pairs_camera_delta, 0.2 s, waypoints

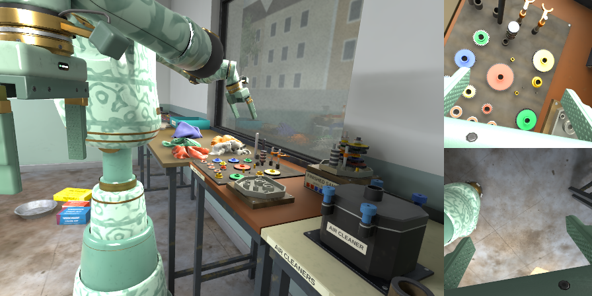R -198 16 280, -6 98 21, 4 22 -98, 110. L 103 -144 1091, 37 84 39, 56 13 -82, 110. Base. Camera 338, 6 -98 -21

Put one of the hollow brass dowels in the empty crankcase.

R: position x=+0 y=+0 z=+0 | L: position x=+6 y=+0 z=-7 rotation rx=+3.6 ry=+7.6 rz=+1.2 | base forward=+0 left=+0 turn_left=+0.0
